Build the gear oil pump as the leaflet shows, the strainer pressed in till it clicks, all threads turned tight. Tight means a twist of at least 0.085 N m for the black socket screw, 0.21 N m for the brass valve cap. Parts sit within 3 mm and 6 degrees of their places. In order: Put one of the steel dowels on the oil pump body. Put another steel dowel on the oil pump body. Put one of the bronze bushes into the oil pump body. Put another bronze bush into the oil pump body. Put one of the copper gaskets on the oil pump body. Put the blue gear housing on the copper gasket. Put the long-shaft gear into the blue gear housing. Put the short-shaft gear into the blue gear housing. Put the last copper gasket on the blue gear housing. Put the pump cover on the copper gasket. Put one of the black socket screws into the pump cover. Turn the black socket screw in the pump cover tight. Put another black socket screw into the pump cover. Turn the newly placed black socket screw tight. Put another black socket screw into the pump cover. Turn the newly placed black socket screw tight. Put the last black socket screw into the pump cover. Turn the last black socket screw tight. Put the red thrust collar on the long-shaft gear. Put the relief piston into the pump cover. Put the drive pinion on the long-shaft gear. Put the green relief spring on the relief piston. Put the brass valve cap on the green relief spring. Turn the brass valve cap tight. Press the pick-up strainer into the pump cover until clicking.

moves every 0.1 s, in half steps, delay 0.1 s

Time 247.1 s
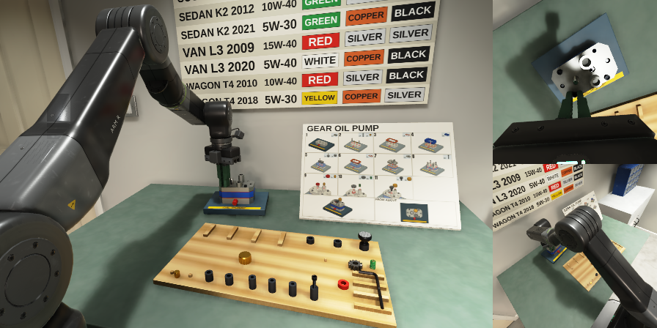C516 R481585470499600499576500435008e452481394

R506498499500612498500
R506498499500612498500
R506498497500610498500
R506498497500610498500
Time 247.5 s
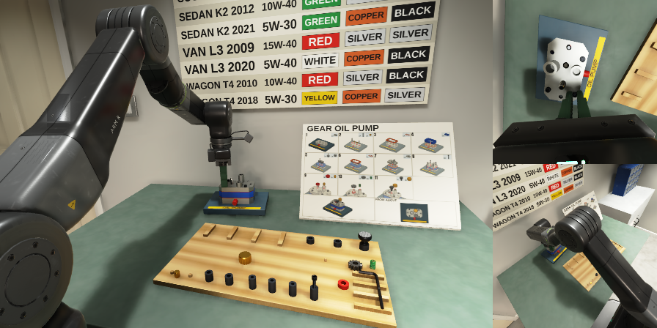C516 R481585470499600500502500400008e452481394

R506498497500612500500
R507498495498612500500
R507498495498612500500
R505498494498612498500
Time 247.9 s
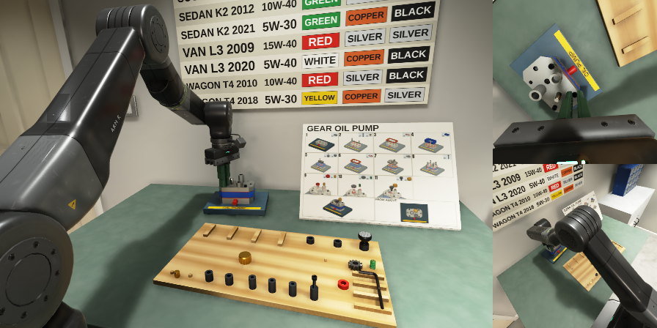C516 R481585470499600501427500431008e452481394

R505498492498604498500
R505498492498564498500
R505498492498522500500
R503498492498504500500
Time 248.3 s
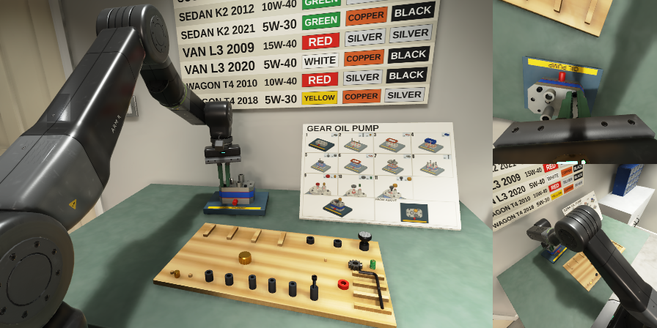C516 R481585470500600501400500494008e452481394

hold
hold
R503498492498498500510
R503498492498498500506
hold
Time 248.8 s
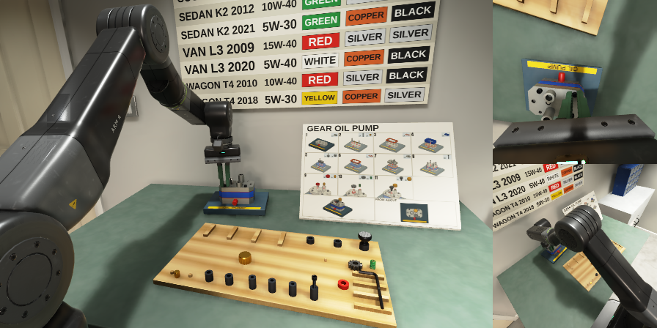C516 R481585470499600501400499496008e452481394

hold
R500498498500492500500
R500500500500454500500
R500498498500412498500
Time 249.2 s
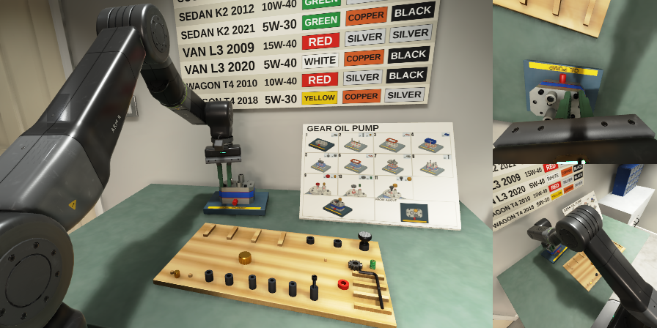C516 R482585470499600500400499493014e452481394

R500498498500392498500
R498498498500388500500
R500498498500388502500
R500498498500390500500
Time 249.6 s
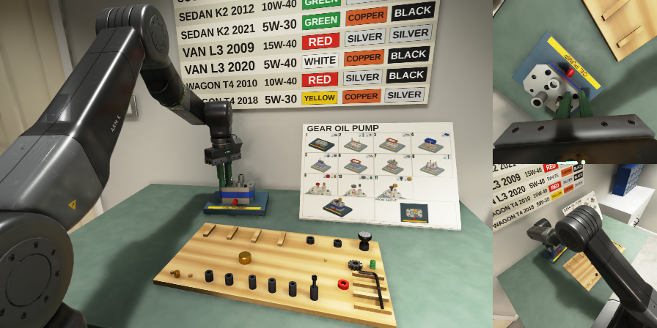C516 R482585470500600500430500428014e452481394

R500498498502390500500
R498498498500388500500
R500498498500388500500
R500498498500388500500
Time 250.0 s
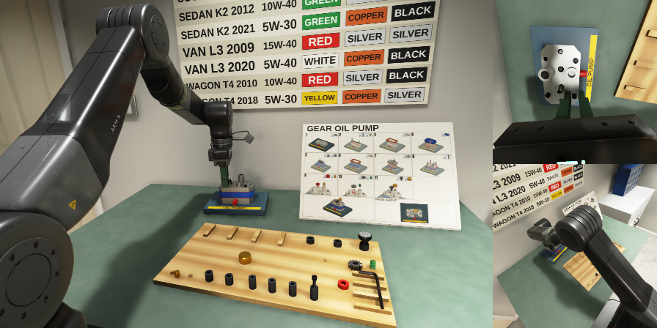C516 R482585470500600500506500400014e452481394

R500498498500390500500
R498498498500390500500
R498498498500388500500
R500498498500388500500
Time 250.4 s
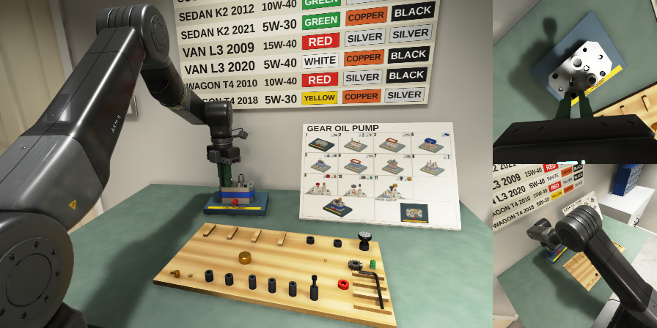C516 R482585470500600500578500438014e452481394

R500498498500390500500
R500500498500390500500
R500498498502388500500
R500498498502388500500
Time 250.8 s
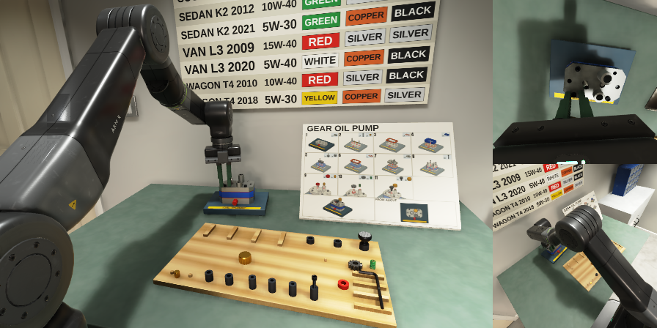C516 R482585470500600500599500516014e452481394

R500498498500390500500
R500498498500390500500
R498498498500388500500
R498498498502396500500
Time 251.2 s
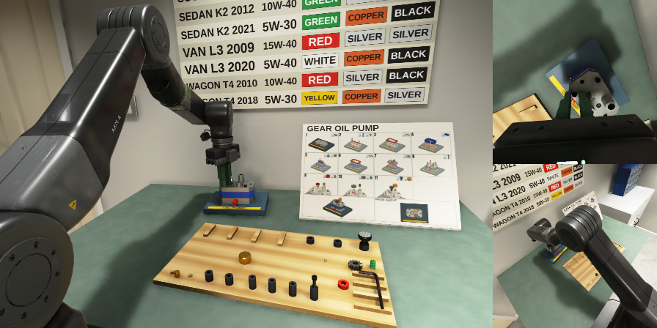C516 R482585470499600500555500584014e452481394

R500498498502434500500
hold
R500498498
hold
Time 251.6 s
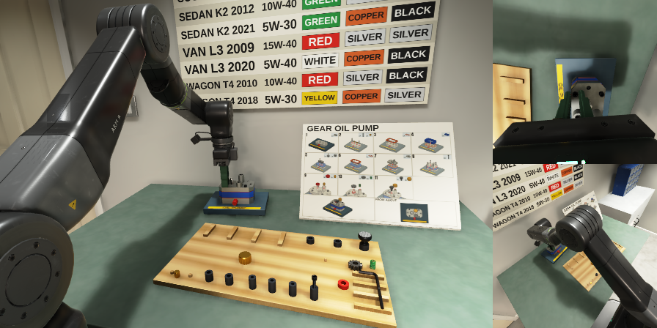C516 R482585470499600500507500600014e452481394

R498498498500500498486
hold
R500498498500500500500
hold
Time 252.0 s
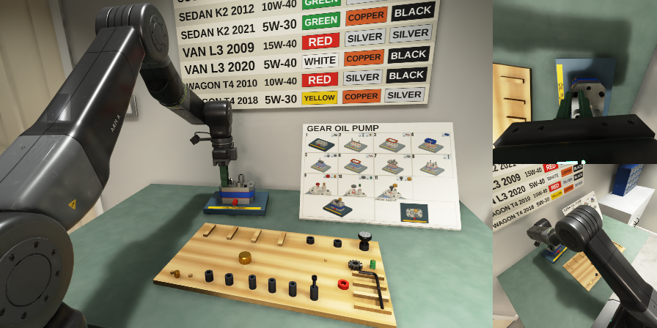C516 R482585470500600501507499600009e452481394

R500500496500508500500
R500500496500546500500
R500500496500588500500
R500500496500608500500
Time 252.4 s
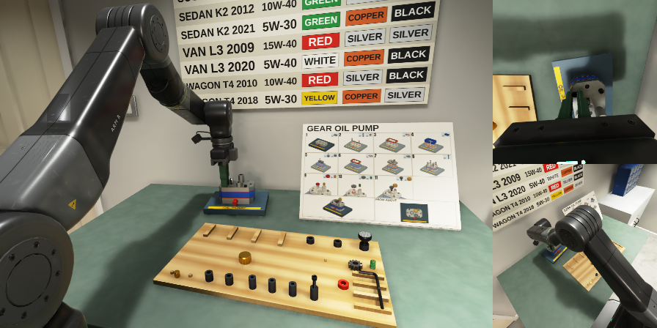C516 R482585470500600501530499595009e452481394

R500500498498612500500
R500500498500612500500
R500500498500610500500
R502500498500610500500
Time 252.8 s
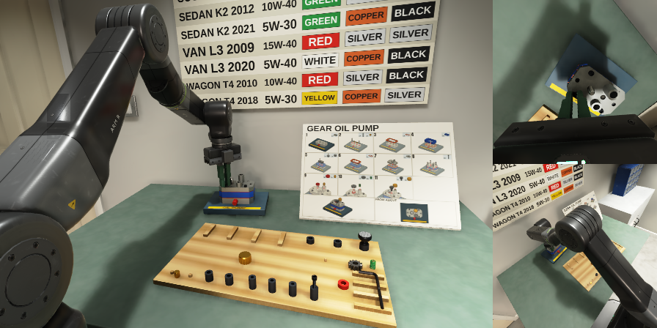C516 R481585470500600500591500542009e452481394

R502500498500612500500
R502500498500612500500
R502500498500612500500
R504500498500612500500
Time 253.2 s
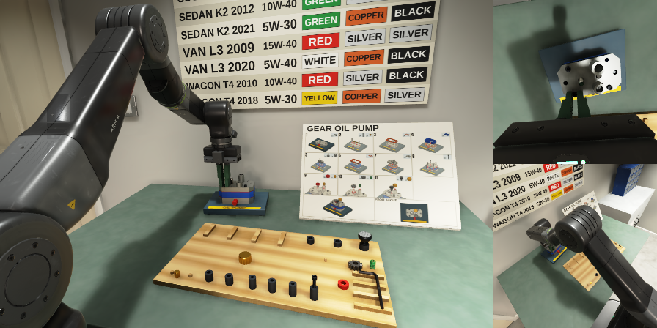C516 R481585470500600500592500461009e452481394

R504500498500610500500
R504500498500610500500
R504500498500612500500
R504500496500612498500
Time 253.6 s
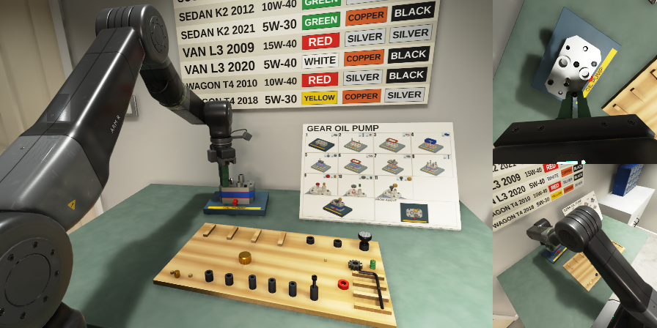C516 R481585470499600500533500406009e452481394

R504500496500612498500
R504500496500612498500
R504500496500612500500
R505500494500610500500
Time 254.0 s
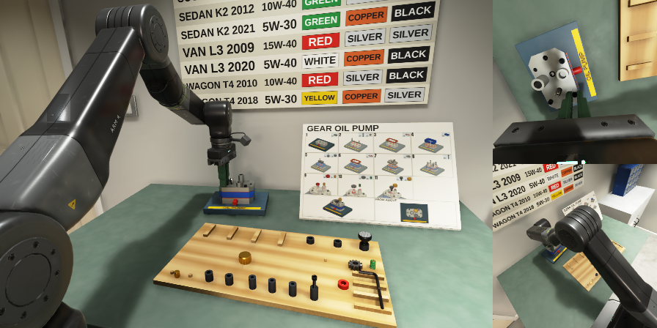C516 R481585470500600500452500413009e452481394

R505500494498610500500
R505500494498612500500
R505500494498604500500
R505500494498564500500
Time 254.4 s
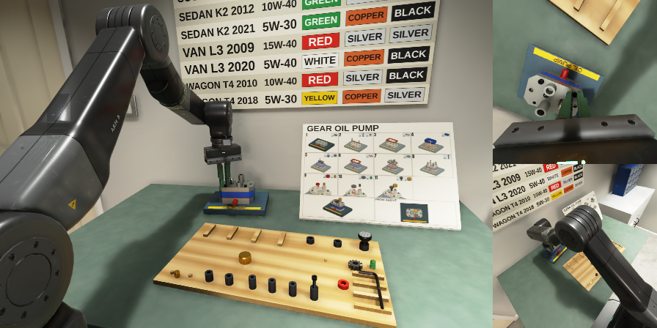C516 R481585470499600501403500476009e452481394

R503500494498524500500
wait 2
R503500494498498500510
R503500494498498500506
hold
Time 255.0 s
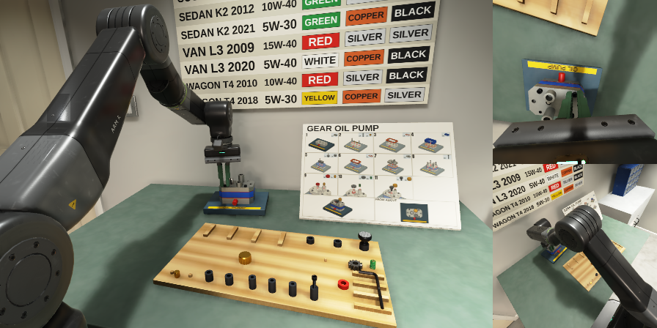C516 R481585470499600501400499496009e452481394

hold
R502498496
hold
R500498498500492498500
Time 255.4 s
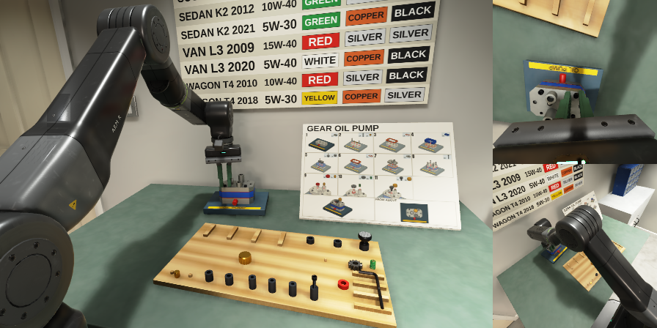C516 R482585470499600500400499495015e452481394

R500498498500456498500
R498498498500414500500
R498498498500396502500
R500498498502392500500
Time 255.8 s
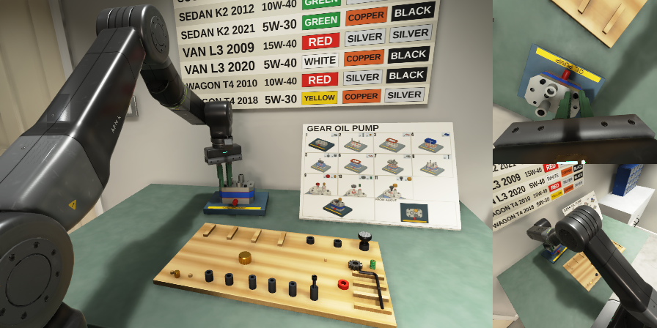C516 R482585470500600500411500454015e452481394

R500498498502392500500
R500498498500392500500
R500500498500392500500
R500500498500392500500
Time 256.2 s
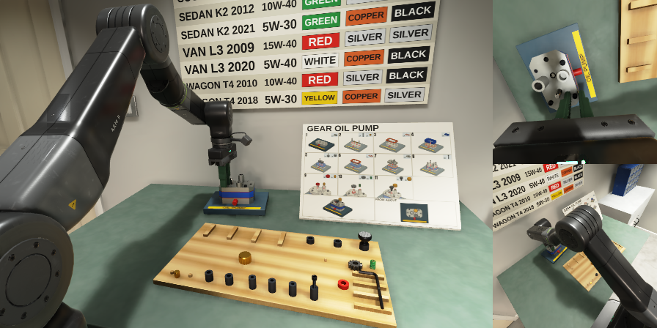C516 R482585470500600500472500404015e452481394

R498498498500394500500
R498498498500394500500
R500498498500392500500
R500498498500392500500
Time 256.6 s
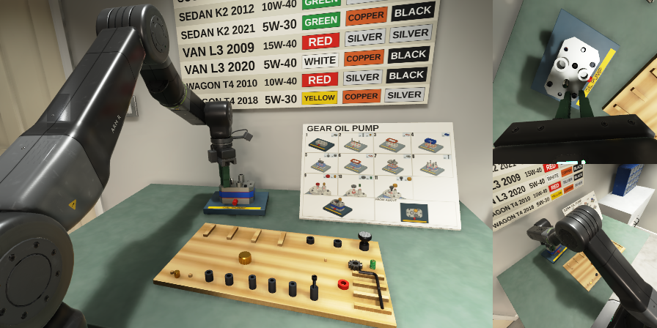C516 R482585470500600500549500413015e452481394

R500498498500392500500
R500498498500392500500
R500498498500392500500
R500498498500392500500
